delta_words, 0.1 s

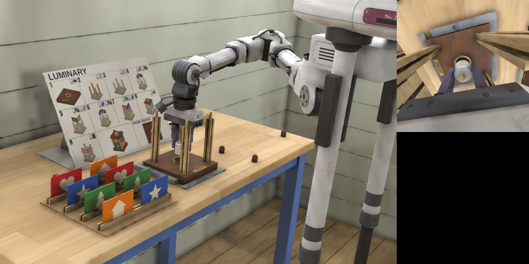R -8 590 1542, 0 100 0, -79 0 61, 37. Base. Camera 1509, 2 33 94, 100 -7 0

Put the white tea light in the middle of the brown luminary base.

R down 6 tipaway 0 close 3 B500500500
